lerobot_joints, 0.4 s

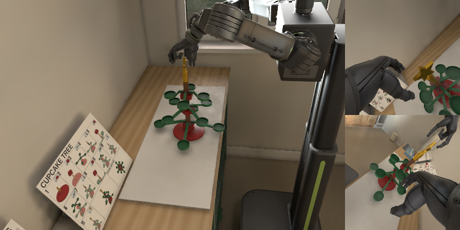R joints 87 59 -96 94 122 -59 -66, 504 -220 294, 4 3 -100, 4 100 3, 60, tips 12 3 104, 20 75 105, 6 75 105, -8 34 56, -18 32 50. L joints 125 28 -117 116 73 -63 87, 508 46 421, 3 1 -100, -99 10 -3, 60, tips 13 -3 105, 20 -75 105, 6 -76 106, -9 -34 55, -18 -33 50. Torso joints 912. Base. Camera 249 1221 991, 22 -79 -57, -97 -21 -8
{"right_j1.pos": 86.6, "right_j2.pos": 59.5, "right_j3.pos": -96.5, "right_j4.pos": 93.9, "right_j5.pos": 122.0, "right_j6.pos": -58.7, "right_j7.pos": -66.4, "right_grip.pos": 74, "right_thumb_x.pos": 12.2, "right_thumb_y.pos": 2.7, "right_thumb_z.pos": 104.1, "right_index_x.pos": 20.0, "right_index_y.pos": 75.1, "right_index_z.pos": 105.4, "right_middle_x.pos": 5.5, "right_middle_y.pos": 75.2, "right_middle_z.pos": 105.3, "right_ring_x.pos": -8.1, "right_ring_y.pos": 33.8, "right_ring_z.pos": 55.6, "right_little_x.pos": -17.9, "right_little_y.pos": 32.4, "right_little_z.pos": 49.5, "left_j1.pos": 125.1, "left_j2.pos": 28.1, "left_j3.pos": -117.3, "left_j4.pos": 115.7, "left_j5.pos": 73.3, "left_j6.pos": -62.7, "left_j7.pos": 87.4, "left_grip.pos": 75, "left_thumb_x.pos": 12.6, "left_thumb_y.pos": -2.8, "left_thumb_z.pos": 104.7, "left_index_x.pos": 20.5, "left_index_y.pos": -75.1, "left_index_z.pos": 105.3, "left_middle_x.pos": 5.7, "left_middle_y.pos": -75.9, "left_middle_z.pos": 105.7, "left_ring_x.pos": -8.5, "left_ring_y.pos": -33.6, "left_ring_z.pos": 55.3, "left_little_x.pos": -17.8, "left_little_y.pos": -33.1, "left_little_z.pos": 49.6, "t1.pos": 911.8, "forward.pos": 0.0, "left.pos": 0.0, "turn_left.pos": 0.0}

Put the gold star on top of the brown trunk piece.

{"right_j1.pos": 86.5, "right_j2.pos": 59.5, "right_j3.pos": -96.5, "right_j4.pos": 93.8, "right_j5.pos": 122.1, "right_j6.pos": -58.7, "right_j7.pos": -66.6, "right_grip.pos": 74, "right_thumb_x.pos": 12.3, "right_thumb_y.pos": 2.7, "right_thumb_z.pos": 104.1, "right_index_x.pos": 20.0, "right_index_y.pos": 75.3, "right_index_z.pos": 105.4, "right_middle_x.pos": 5.5, "right_middle_y.pos": 75.4, "right_middle_z.pos": 105.3, "right_ring_x.pos": -8.1, "right_ring_y.pos": 33.8, "right_ring_z.pos": 55.7, "right_little_x.pos": -17.7, "right_little_y.pos": 32.4, "right_little_z.pos": 49.6, "left_j1.pos": 126.6, "left_j2.pos": 46.3, "left_j3.pos": -124.2, "left_j4.pos": 122.3, "left_j5.pos": 68.3, "left_j6.pos": -58.6, "left_j7.pos": 77.2, "left_grip.pos": 75, "left_thumb_x.pos": 12.6, "left_thumb_y.pos": -2.9, "left_thumb_z.pos": 104.8, "left_index_x.pos": 20.4, "left_index_y.pos": -75.3, "left_index_z.pos": 105.3, "left_middle_x.pos": 5.6, "left_middle_y.pos": -76.2, "left_middle_z.pos": 105.7, "left_ring_x.pos": -8.3, "left_ring_y.pos": -33.8, "left_ring_z.pos": 55.8, "left_little_x.pos": -17.6, "left_little_y.pos": -33.2, "left_little_z.pos": 49.7, "t1.pos": 912.3, "forward.pos": 0.1, "left.pos": 0.0, "turn_left.pos": 0.0}
